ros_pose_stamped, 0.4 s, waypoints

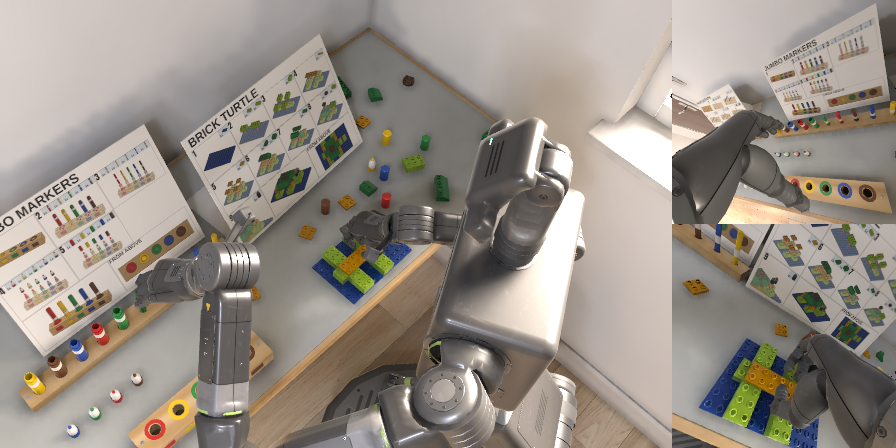R 253 -207 51, 4 9 -100, 89 -45 -1, 10, tips 17 29 107, 17 65 108, 6 44 74, -9 41 64, -21 39 58. L 469 137 336, 0 0 -100, -100 0 0, 96, tips 15 12 123, 21 -106 124, 4 -106 125, -13 -107 122, -28 -104 102. Base. Camera 93 595 1455, 14 -51 -85, -95 -32 4
right_pose: {position: {x: 0.2532, y: -0.2071, z: 0.0512}, orientation: {x: -0.851, y: -0.523, z: -0.039, w: 0.028}}
right_gripper: {position: 0.0100}
right_thumb: {thumb_x: 0.0172, thumb_y: 0.0293, thumb_z: 0.1068}
right_index: {index_x: 0.0175, index_y: 0.0651, index_z: 0.1078}
right_middle: {middle_x: 0.0064, middle_y: 0.0435, middle_z: 0.0736}
right_ring: {ring_x: -0.0095, ring_y: 0.0407, ring_z: 0.0643}
right_little: {little_x: -0.0212, little_y: 0.0389, little_z: 0.0578}
left_pose: {position: {x: 0.4688, y: 0.1365, z: 0.3358}, orientation: {x: 0.707, y: -0.707, z: 0.000, w: 0.001}}
left_gripper: {position: 0.0960}
left_thumb: {thumb_x: 0.0151, thumb_y: 0.0120, thumb_z: 0.1231}
left_index: {index_x: 0.0211, index_y: -0.1057, index_z: 0.1242}
left_middle: {middle_x: 0.0040, middle_y: -0.1062, middle_z: 0.1253}
left_ring: {ring_x: -0.0125, ring_y: -0.1069, ring_z: 0.1215}
left_little: {little_x: -0.0281, little_y: -0.1044, little_z: 0.1022}
base: {forward: 0.0000, left: 0.0000, turn_left: 0.000}

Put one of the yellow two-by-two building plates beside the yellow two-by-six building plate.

right_pose: {position: {x: 0.2571, y: -0.2147, z: 0.0575}, orientation: {x: -0.851, y: -0.523, z: -0.037, w: 0.027}}
right_gripper: {position: 0.0188}
right_thumb: {thumb_x: 0.0167, thumb_y: 0.0215, thumb_z: 0.1076}
right_index: {index_x: 0.0169, index_y: 0.0722, index_z: 0.1078}
right_middle: {middle_x: 0.0064, middle_y: 0.0435, middle_z: 0.0734}
right_ring: {ring_x: -0.0105, ring_y: 0.0406, ring_z: 0.0658}
right_little: {little_x: -0.0211, little_y: 0.0389, little_z: 0.0592}
left_pose: {position: {x: 0.4691, y: 0.1366, z: 0.3355}, orientation: {x: 0.707, y: -0.707, z: 0.000, w: 0.001}}
base: {forward: -0.0001, left: -0.0001, turn_left: 0.000}
